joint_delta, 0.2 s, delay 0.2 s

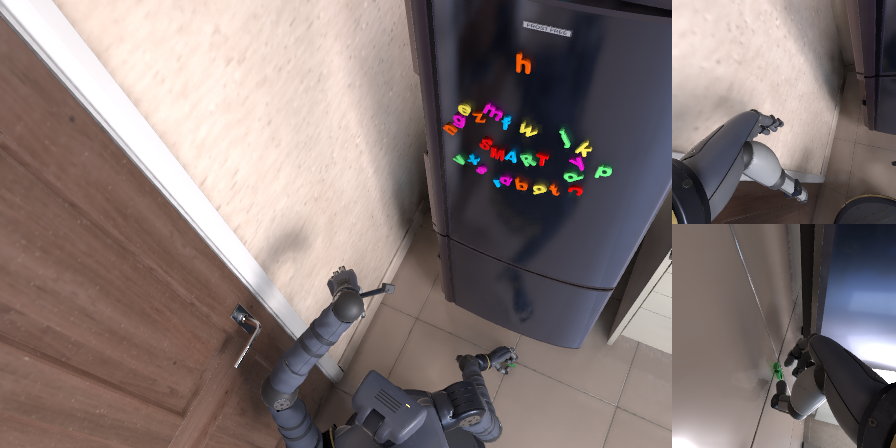R joints -10 11 2 68 -52 -70 57, 262 -498 9, -52 -51 -69, 66 -75 6, 12, tips 18 28 106, 17 66 108, 6 43 74, -10 41 66, -22 39 60. L joints 159 0 -92 55 118 -106 58, 370 -50 939, 0 0 -100, -100 0 0, 96, tips 15 12 123, 21 -106 124, 4 -106 125, -13 -107 122, -28 -104 102. Torso joints 145. Camera -251 -124 2397, 50 4 -87, -28 -94 -20

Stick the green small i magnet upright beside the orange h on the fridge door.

R514499495468491503509501t500500500i500499500m500500500r499500500l500500500
